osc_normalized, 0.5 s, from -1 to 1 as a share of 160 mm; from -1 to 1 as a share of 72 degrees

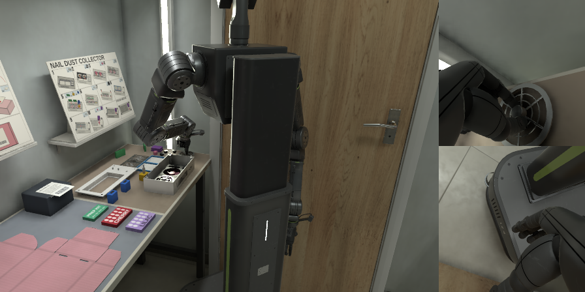R 0 -291 474, 28 -49 -82, -41 71 -57, 81, tips 13 -10 103, 18 89 104, 3 90 105, -11 90 102, -24 88 86. L 525 -10 775, 0 0 -100, -97 26 0, 4, tips 13 -27 104, 14 -51 105, 6 -36 56, -8 -34 50, -18 -33 46. Base. Camera -882 588 1400, 81 -46 -36, -48 -88 2

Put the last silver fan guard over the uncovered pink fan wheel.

[0.000, 0.000, 0.000, 0.000, 0.000, 0.000, -1.00, 0.000, 0.000, 0.000, 0.000, 0.000, 0.000, 0.000, 0.000, 0.000, 0.000, 0.000, 0.000, 0.000, 0.000, 0.000, -0.054, 0.046, 0.311, 0.008, -0.001, 0.001, 1.00, 0.000, 0.000, 0.000, 0.000, 0.000, 0.000, 0.000, -0.006, -0.012, 0.001, -0.005, -0.020, -0.002, -0.005, -0.010, 0.000, 0.000, 0.000]
